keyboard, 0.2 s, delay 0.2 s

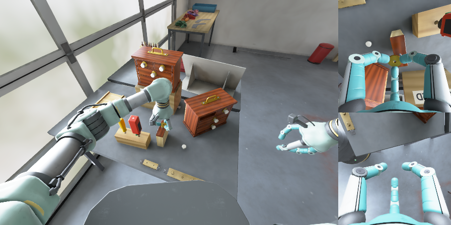R 437 459 260, -17 95 27, 89 3 45, 40, tips 0 -28 146, 24 14 147, -24 14 147. L -28 565 433, 0 100 0, -100 0 -4, 25, tips 0 21 132, 18 -10 133, -18 -10 133. Base. Head -4 47. Camera 1509, 0 73 68, 100 0 0

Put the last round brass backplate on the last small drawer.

R> x1 L> a1 x15
